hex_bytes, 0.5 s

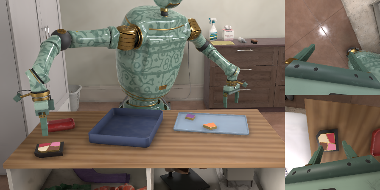R -389 499 1160, 2 100 -6, -28 7 96, 62. L 538 704 1973, 1 100 -1, -74 0 -67, 110. Camera 1216, -1 30 95, 100 3 0

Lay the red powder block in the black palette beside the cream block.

8048016AC73C80A7FD702801800800800800800000
